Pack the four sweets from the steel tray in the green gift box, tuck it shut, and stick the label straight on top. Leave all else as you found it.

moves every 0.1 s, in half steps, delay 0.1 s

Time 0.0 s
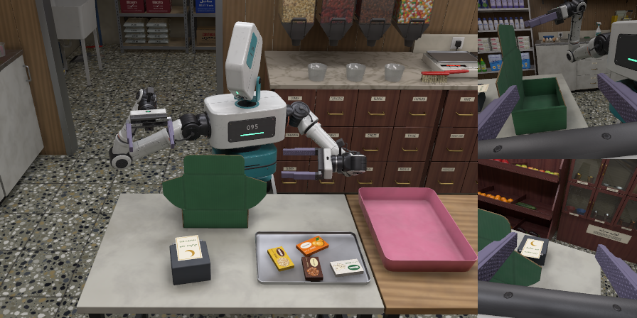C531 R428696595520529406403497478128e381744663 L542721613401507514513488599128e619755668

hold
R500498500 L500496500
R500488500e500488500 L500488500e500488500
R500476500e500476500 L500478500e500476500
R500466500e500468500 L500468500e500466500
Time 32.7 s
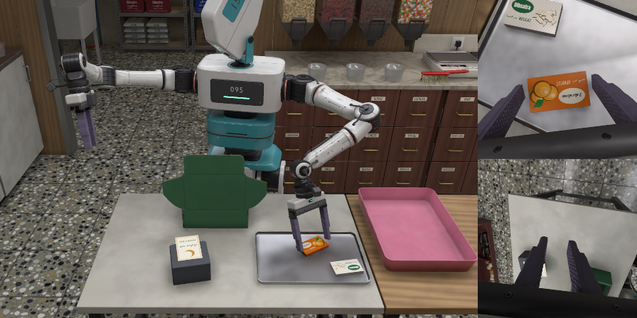C531 R382686578513595473505527596032e376658662 L567770555520592467415500448109e613674610

L499506498500502500497
hold
L500500500500500500497
hold
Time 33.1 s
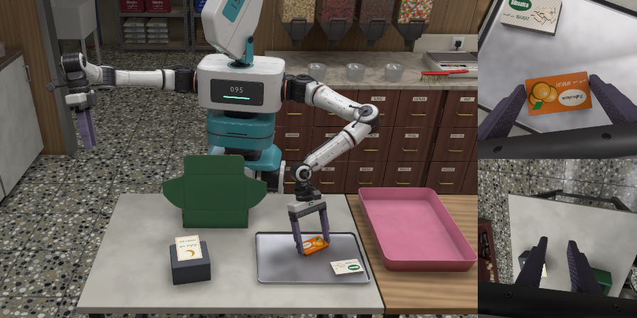C531 R382686578513595473505527596032e376658662 L568772555520592467414500449103e613675610

L500500500500500500497
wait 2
L500498500
L500486500
L500472500
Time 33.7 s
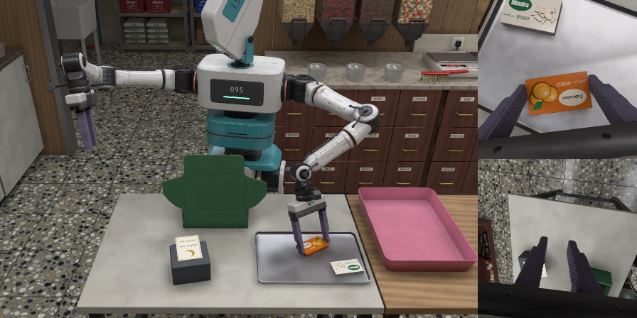C531 R382686578513595473505527596032e376658662 L568772555520592467414500448099e613675610

L500456500
L500444500e510472505
L498450501
L500466500
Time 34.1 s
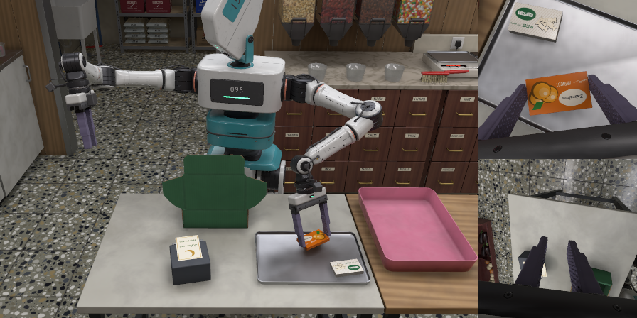C531 R382686578513595473505527596032e376658662 L568762555520592466414500449099e615671611

L502484499
hold
hold
hold
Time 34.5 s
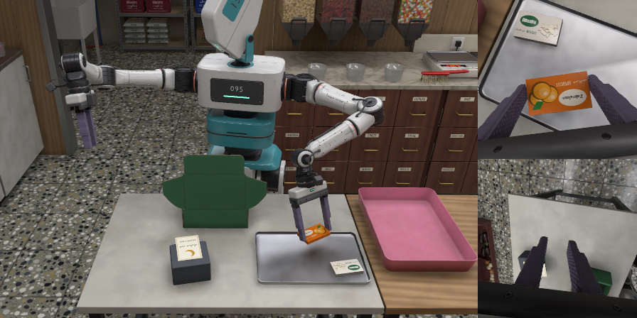C531 R382686578513595473505527596032e376658663 L568758555520592466414500448099e615669612

L485496513502502501500
L473490529504506501500
L470480553511510501500
L472468575519514501500
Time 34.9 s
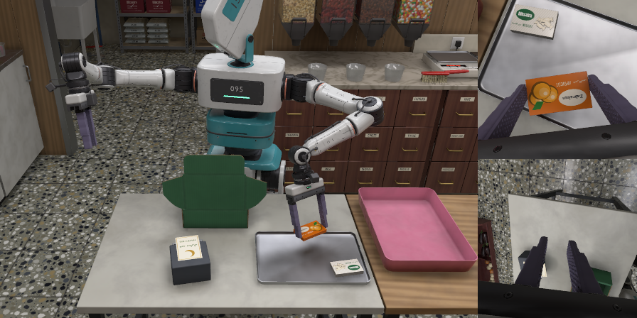C531 R382686578513595473505527596032e376658663 L564756559519593468413501451099e615669611

L480456587524516503500
L486448592528518504500
L485440590530520502500e515472516
L477434584528522502500e505466509
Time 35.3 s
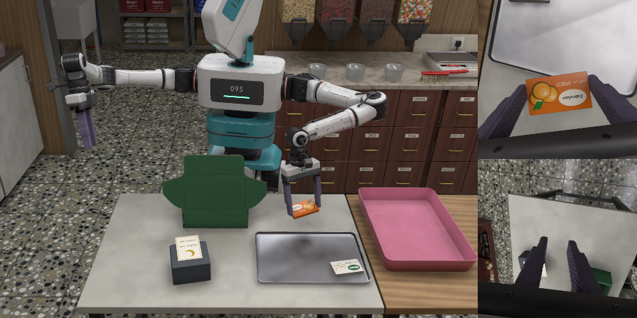C531 R382686578513595473505527596032e376658663 L560746578514598484407507464099e619665615

L462432576526524503500
L445434566521526502500
L424442554511526503500
L406454541504524505500
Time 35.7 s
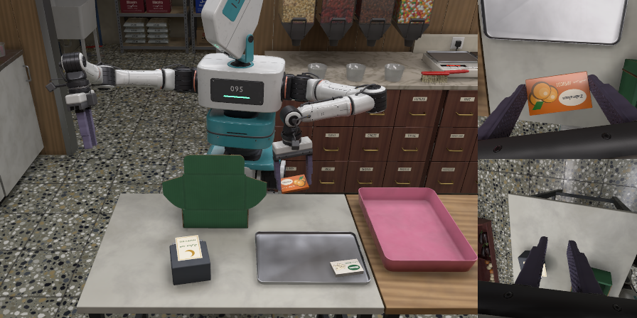C531 R382686578513595473505527596032e376658663 L550732594510599498402510483099e617659614

L394470529497520505500e418468449
L389486518491514505500e404470449
L389500512487510504500e397478454
L388510508483508505500e394484460
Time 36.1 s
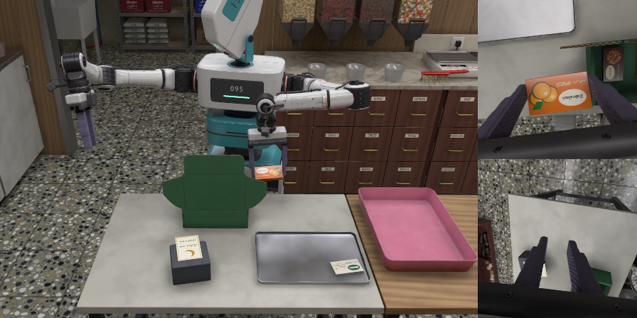C531 R382686578513595473505527596032e376658663 L526726600507599492400507497099e599652603

L389518506481506506500
L391526505479504506500
L394536502479502506500
L398542501479502506500
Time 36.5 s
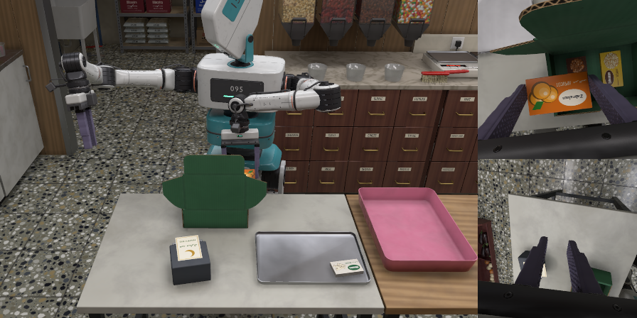C531 R382686578513595473505527596032e376658663 L502731601503597477400504500099e573650596

L411548501478500504500
L425550501480500504500e406522507
L450546500487500504500e436518509
L474538497493500504500
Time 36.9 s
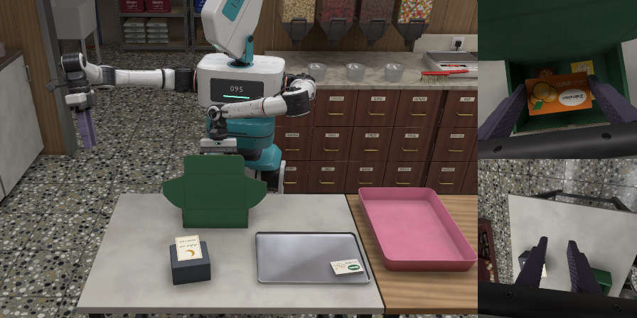C531 R382686578513595473505527596032e376658663 L483742602501593463400501500099e549654596

L491522497
hold
hold
hold
L500512500
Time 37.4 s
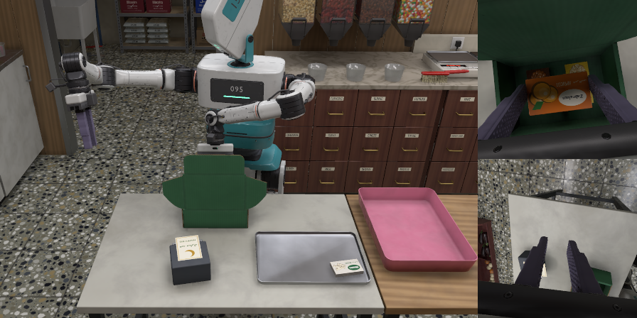C531 R382686578513595473505527596032e376658663 L481746602500592461400500500099e544657597

L500526500
L501544496
L500558492
L501564489
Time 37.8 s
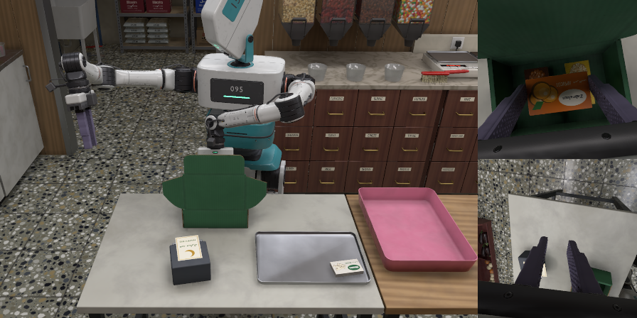C531 R382686578513595473505527596032e376658663 L481751601500592461400500500099e543660596

L499562488
L500548492
L501534496500500500512
L501520498
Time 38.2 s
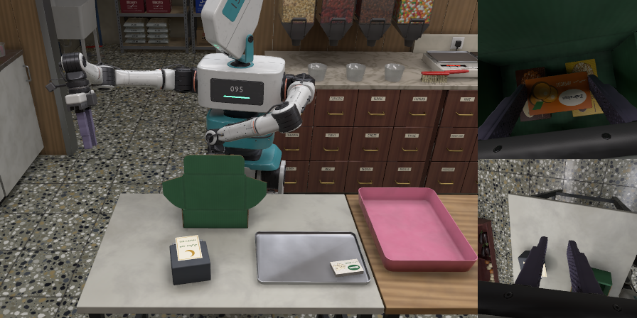C531 R382686578513595473505527596032e376658663 L481764599500592461400500500099e542668596

L500512500
hold
hold
L500500500
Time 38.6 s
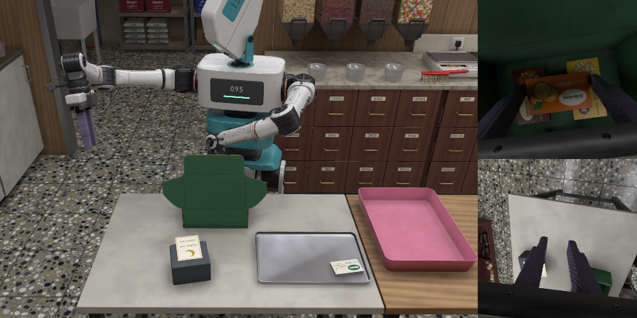C531 R382686578513595473505527596032e376658663 L481768599500592461400500500111e541671596

hold
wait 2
L501492502
L501482502
L499468504
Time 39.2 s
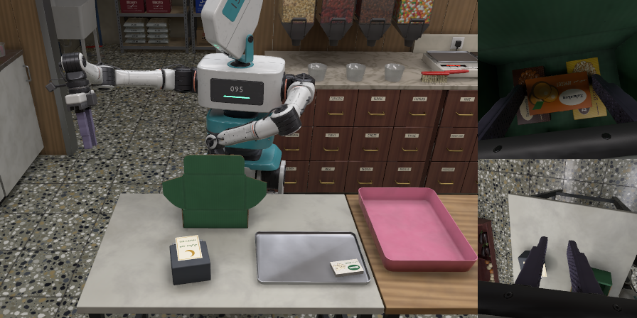C531 R382686578513595473505527596032e376658663 L481767599500592461400500500111e541670596

L500454508
L500428513
L505408517502498499460e513442502
L532406522506490498460e530436502
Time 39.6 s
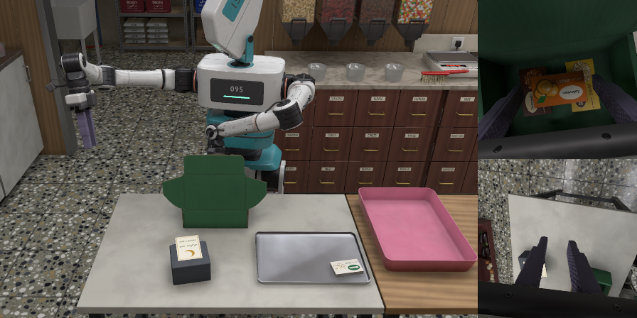C531 R382686578513595473505527596032e376658663 L481756601500592461400500500111e543664596

L561412524512482497460
L583424521518478497500
L596436520520478496473
L603446517519480494500
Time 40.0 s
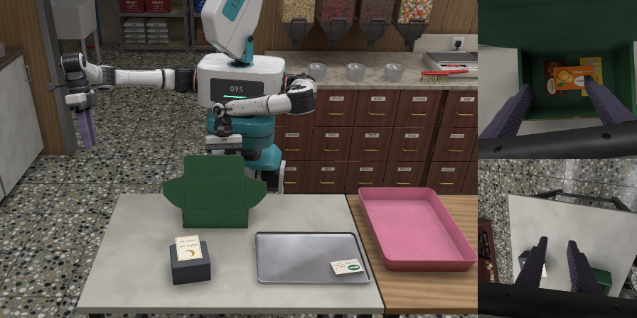C531 R382686578513595473505527596032e376658663 L493737606504595469401501489075e555652595

L608454514521478492500
L612464506521476492500
L613472500518474490500e609494524
L614482491516472489500e605498531
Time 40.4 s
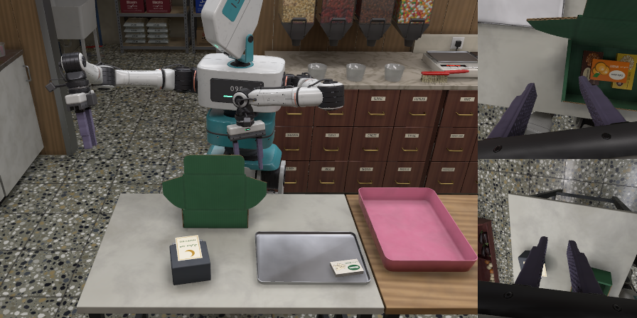C531 R382686578513595473505527596032e376658663 L516726608512598484404507474069e579649597

L614492483514470490500
L610504469511468488500
L606516458509466487500
L597524446503464489500
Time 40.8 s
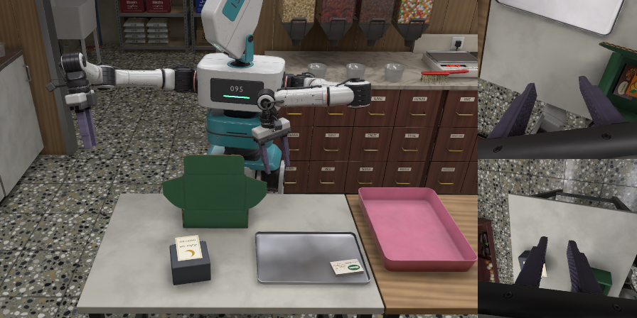C531 R382686578513595473505527596032e376658663 L541723605520598498413517454069e602651605

L586530437499464488500e543520525
L576536427496462487500e525518513
L568538419493462490500e512516507
L560540415491462490500
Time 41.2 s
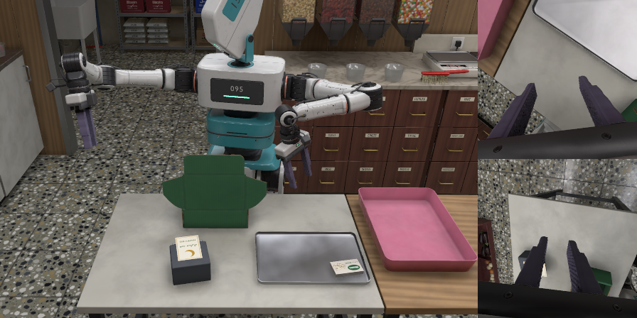C531 R382686578513595473505527596032e376658663 L560729591527596506430524433069e612656611

L554540413487462491500
L547540411487462491500
L544538408485464492500
L539538407485464492500
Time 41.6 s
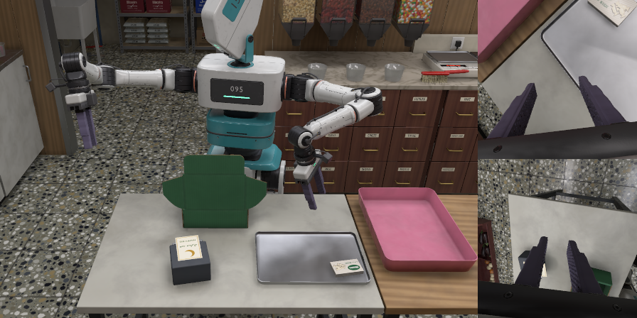C531 R382686578513595473505527596032e376658663 L572738573531595508454522414069e611660609

L535536408483464492500
L533532409483464492500e458516471
L531530409484464494500e454514472
L530530412484464494500
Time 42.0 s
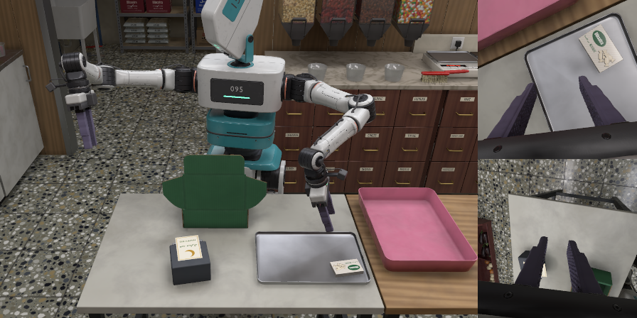C531 R382686578513595473505527596032e376658663 L580745553534594507481514403069e604664604

L527530417484466494500
L525530428484470496500
L522530441486474496500
L517528459491482497500
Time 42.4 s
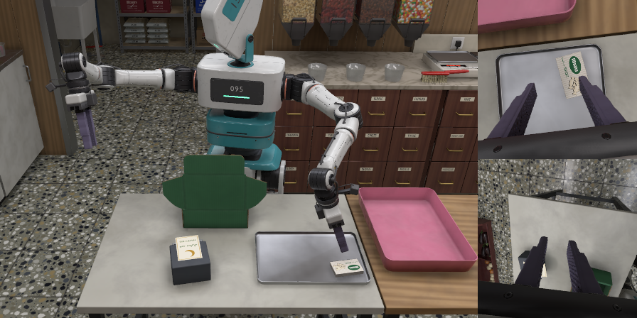C531 R382686578513595473505527596032e376658663 L586751536535594507508505400069e592670598

L510526476495488497500
L505516488
hold
L501500498498500499500
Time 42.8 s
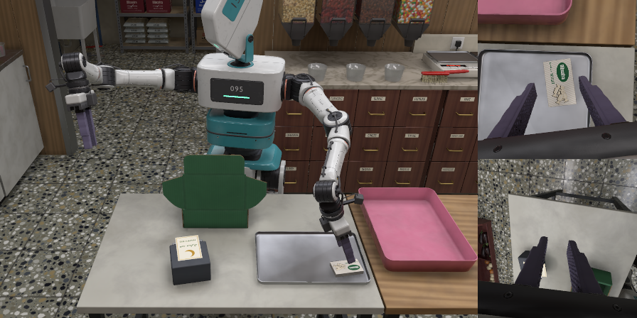C531 R382686578513595473505527596032e376658663 L588756530535593508518501402069e584675595

hold
hold
L502512499
L504528501
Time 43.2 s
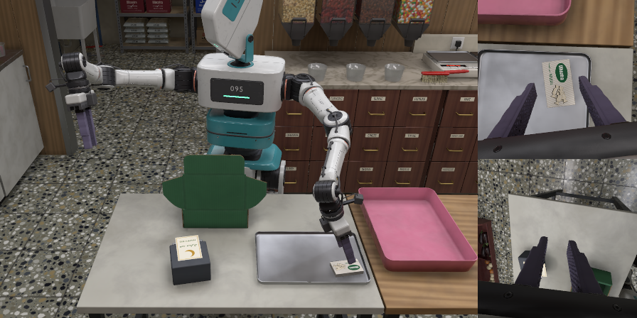C531 R382686578513595473505527596032e376658663 L589756530536593507518500402069e584675595

L507546502
L509556503500502500497
L509550502
L506536500
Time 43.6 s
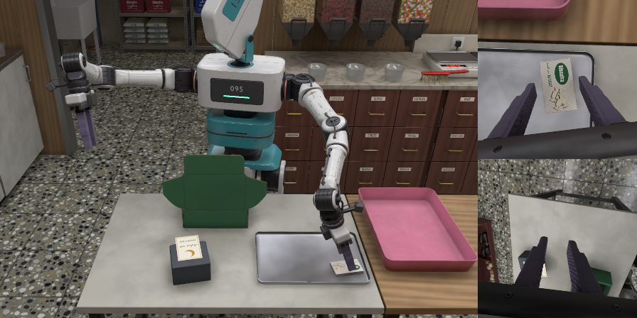C531 R382686578513595473505527596032e376658663 L590765530536593507518500402069e583680595

L504522501
L502514501
L502506499500500500497
hold
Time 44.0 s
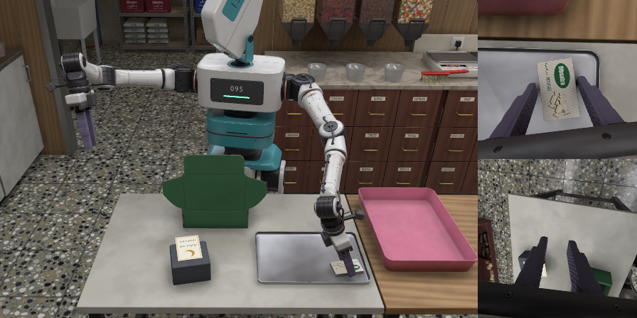C531 R382686578513595473505527596032e376658663 L591771531536593506517500402066e582684596

L500500500500500500497
L500500500
L500500500500500500497
hold
